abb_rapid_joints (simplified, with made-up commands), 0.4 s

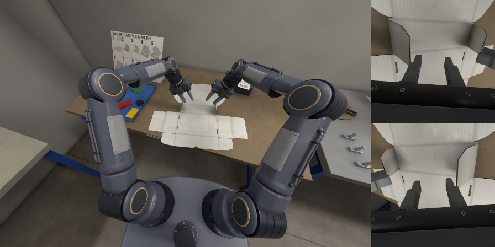R joints -1 43 10 69 0 67 9, 580 -88 106, 1 45 -89, 0 -89 -45, 44. L joints -4 46 12 68 -2 66 14, 580 46 104, 0 -45 -89, 0 -89 45, 40. Torso joints 389. Base. Head 6 54. Camera 46 7 613, 58 6 -82, 10 -99 0
T_ROB_R: MoveAbsJ [-1.2,43.0,10.3,68.9,-0.4,67.0,8.7], v10, fine, tool0;
T_ROB_R: g_MoveTo 43.7;
T_ROB_L: MoveAbsJ [-4.4,45.6,12.3,67.8,-2.4,65.6,13.7], v10, fine, tool0;
T_ROB_L: g_MoveTo 39.9;
Set_torso [389.4];
Set_base [0.0,0.0,0.0];
Set_head [5.7,54.5];

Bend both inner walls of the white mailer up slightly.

T_ROB_R: MoveAbsJ [-2.0,30.6,4.2,82.5,-10.1,67.8,9.6], v300, fine, tool0;
T_ROB_R: g_MoveTo 86.9;
T_ROB_L: MoveAbsJ [-5.0,32.6,6.9,82.5,-11.8,66.6,15.7], v300, fine, tool0;
T_ROB_L: g_MoveTo 85.8;
Set_base [0.1,0.1,0.0];
